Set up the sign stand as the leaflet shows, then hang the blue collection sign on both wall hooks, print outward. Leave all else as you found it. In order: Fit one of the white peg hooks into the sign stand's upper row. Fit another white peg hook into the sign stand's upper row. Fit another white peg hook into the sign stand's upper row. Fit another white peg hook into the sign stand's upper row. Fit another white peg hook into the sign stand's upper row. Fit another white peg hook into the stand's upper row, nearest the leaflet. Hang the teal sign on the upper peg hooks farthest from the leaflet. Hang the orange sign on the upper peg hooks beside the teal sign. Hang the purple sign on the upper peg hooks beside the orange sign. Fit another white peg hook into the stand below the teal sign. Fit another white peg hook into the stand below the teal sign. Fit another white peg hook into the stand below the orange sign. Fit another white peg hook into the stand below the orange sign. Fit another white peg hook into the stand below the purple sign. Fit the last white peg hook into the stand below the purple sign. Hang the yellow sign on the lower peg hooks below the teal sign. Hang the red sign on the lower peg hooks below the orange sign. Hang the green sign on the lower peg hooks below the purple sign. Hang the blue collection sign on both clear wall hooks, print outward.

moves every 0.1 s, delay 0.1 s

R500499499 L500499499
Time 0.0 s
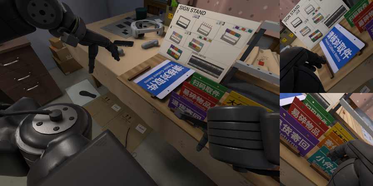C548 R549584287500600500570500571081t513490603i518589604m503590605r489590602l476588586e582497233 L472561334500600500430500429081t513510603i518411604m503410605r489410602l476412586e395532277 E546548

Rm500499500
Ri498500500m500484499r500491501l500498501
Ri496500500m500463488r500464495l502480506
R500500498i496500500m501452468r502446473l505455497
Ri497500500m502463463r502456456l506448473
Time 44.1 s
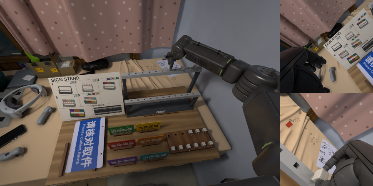C550 R543616397511599502484500599007t513526604i513553605m506538552r491535547l482535543e584566311 L399560266500600500516500401081t513510603i518411604m503410605r489410602l476412586e400531170 E492550

R501503498
R501507499
R501510499
R500510499t501509498i502491498r500501500
Rt500503499i500497499
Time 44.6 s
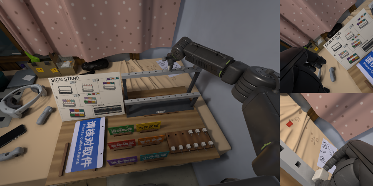C550 R543617397511599502484500599007t513526604i513553605m506538552r491535547l482535543e584567311 L399560266500600500516500401081t513510603i518411604m503410605r489410602l476412586e400531170 E492550

R501502499t500499500i500501500r500499500
Rt500499500r500499500
Rt500498500i500502500
R501500499t500498500i500502500
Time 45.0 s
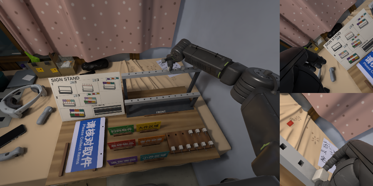C550 R543619397511599502484500599010t512524604i513555605m506538552r491535547l482535543e584567311 L399560266500600500516500401081t513510603i518411604m503410605r489410602l476412586e400531170 E492550

Rt500494500i500506500m500500502r500500501l500499501
Rt500493500m500499505
Rr500499505l500498504
Rt501498500m499500505r500499504
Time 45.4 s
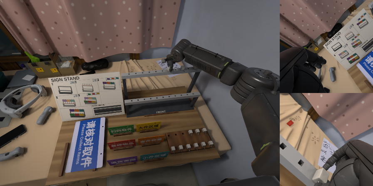C550 R543620397511599502484500599017t512519604i513560605m506537554r491535548l481535543e584567311 L399560266500600500516500401081t513510603i518411604m503410605r489410602l476412586e400531170 E492550

R501498499m499500505l501499505
R501492499t500501500r500500502
R501484497m500500502l501500503
R502477486m500500502r500500502
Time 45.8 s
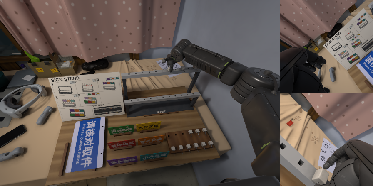C550 R543619397511599502484500599019t513517604i513561605m505537560r491534552l482533548e584567311 L399560266500600500516500401081t513510603i518411604m503410605r489410602l476412586e400531170 E492550

R505476472r500500502
R509488456
R514504447r500500501e542498473
R519522446r500500501
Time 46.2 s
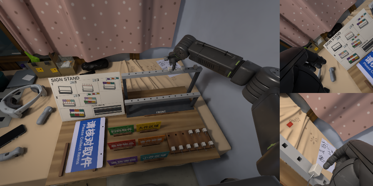C550 R544612390511599502485499599019t513518604i513561605m505537562r492534555l482533550e592565307 L399560266500600500516500401081t513510603i518411604m503410605r489410602l476412586e401531170 E492550

R523535450
R524543454
R524546456
R524546456
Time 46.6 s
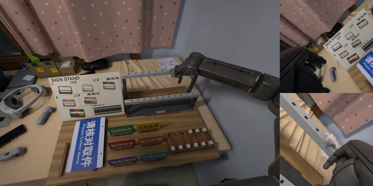C550 R551620375511599503485499599019t513518604i513561605m505537562r492534555l482533550e605567297 L399559266500600500516500401081t513510603i518411604m503410605r489410602l476412586e400531170 E492550

R525545456
R525545457
R525545457
R525545457
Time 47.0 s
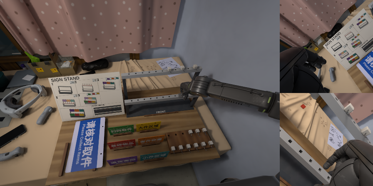C550 R559636360511599502485499599019t513518604i513561605m505537562r492534555l482533550e614571286 L399560266500600500516500401081t513510603i518411604m503410605r489410602l476412586e400531170 E492550

R525545457
R525544457
R524544458
R521542462e505505486
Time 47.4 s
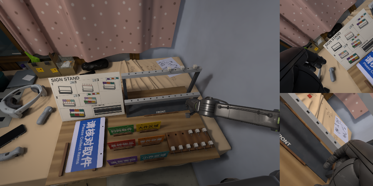C550 R570654343511599502484500599019t513518604i513561605m505537562r492534555l482533550e619573277 L399559267500600500516500401081t513510603i518411604m503410605r489410602l476412586e400531170 E492550

R518540468
R513538477
R509536484
R505532491
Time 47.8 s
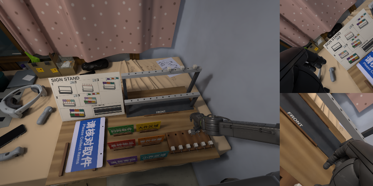C550 R576669332511599502484500599019t513518604i513561605m505537562r492534555l482533550e620576273 L399560267500600500516500401081t513510603i518411604m503410605r489410602l476412586e400531171 E492550

R503526495
R501516498
hold
hold
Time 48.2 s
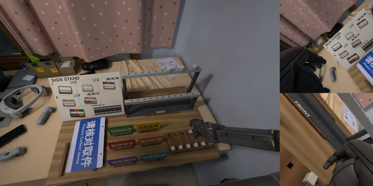C550 R578679330511599502484500599019t513518604i513561605m505537562r492534555l482533550e618581273 L399560267500600500516500401081t513510603i518411604m503410605r489410602l476412586e400531170 E492550

hold
R500506499t500502500i500498500
R499513500t500505499i500495499
R499518500t500501500i500498500
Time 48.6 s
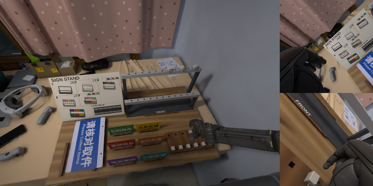C550 R578681330511599502485500599018t513519604i513561605m505537562r492534555l482533550e617582273 L399560267500600500516500401081t513510603i518411604m503410605r489410602l476412586e400531171 E492550

R499517500t500504499i500496499
R500512499t500499500i500501500
hold
Rt500498501
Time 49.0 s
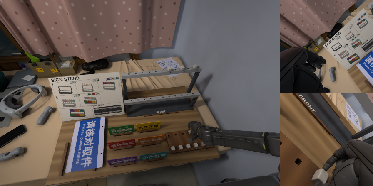C550 R578686330511599502484500599014t513521604i513558605m505537562r492534555l482533550e615586274 L399560267500600500516500401081t513510603i518411604m503410605r489410602l476412586e400531170 E492550

Rt500501501i499499501
Rt500504500i499497500
Rt500505500i500496500
Rt500505500i500494500
Rt500504500
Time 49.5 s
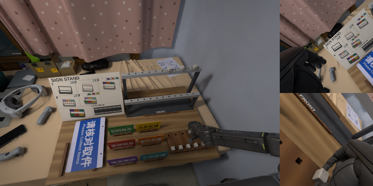C550 R578686330511599502485500599011t513523604i513557605m505537562r492534555l482533550e615586274 L399560267500600500516500401081t513510603i518411604m503410605r489410602l476412586e400531170 E492550

Rt500504500i500495500
Rt500503499i500496499
Rt501508497i502492497m500500498r500500498l500500499
Rt501512496i502488496m500500497l500500498
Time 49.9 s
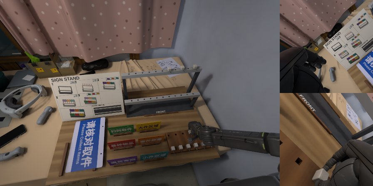C550 R578686330511599502485500599008t512525605i513554606m505537562r492534555l482533550e615586274 L399560267500600500516500401081t513510603i518411604m503410605r489410602l476412586e400531170 E492550

R500500500r500500497
Rt501512497m500500497l501500498
Rr500500498l501500498
Rm500500497r500500498
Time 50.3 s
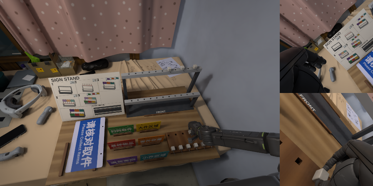C550 R578686330511599502485500599007t513526604i513553605m505537559r492534552l482533548e615586274 L399560267500600500516500401081t513510603i518411604m503410605r489410602l476412586e400531170 E492550

hold
Ri502488496m500500497r500500498l500500498
hold
R500498499
R500493499m500500498r500501498l500501498
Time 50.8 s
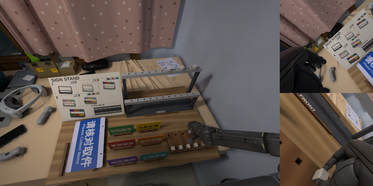C550 R578686330511599502485500599007t513526604i513553605m505537555r492533550l482533545e615586274 L399560267500600500516500401081t513510603i518411604m503410605r489410602l476412586e400531170 E492550

R500487500
R501480500
R500475500
R496467503m500501499r500501499l500501499
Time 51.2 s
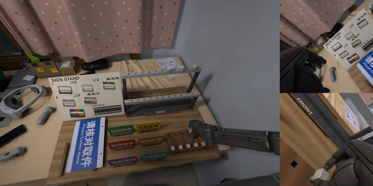C550 R578683330511599502485500599007t513526604i513553605m505537554r492534548l482534543e616584274 L399560267500600500516500401081t513510603i518411604m503410605r489410602l476412586e400531170 E492550

R490459509
R481455519e503481510
R472455528
R466456533
